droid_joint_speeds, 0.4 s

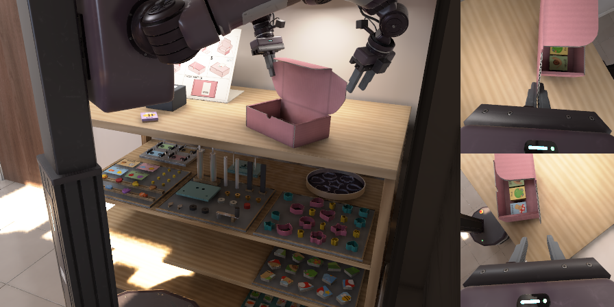R joints 115 28 -134 59 -54 56 -137, 644 -213 189, 0 43 -90, 100 -2 -1, 40. L joints 110 25 -127 59 -53 49 -133, 647 158 155, 0 -42 -91, -100 0 0, 2. Torso joints 734. Base. Camera -309 -1004 506, 51 76 -40, 83 -55 0

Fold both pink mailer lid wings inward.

[-0.03, -0.02, -0.02, -0.03, 0.03, 0.00, -0.02, 0.64, 0.00, 0.00, 0.00, -0.01, 0.00, 0.00, 0.00, 0.99, 0.000, 0.000, 0.000, 0.000]
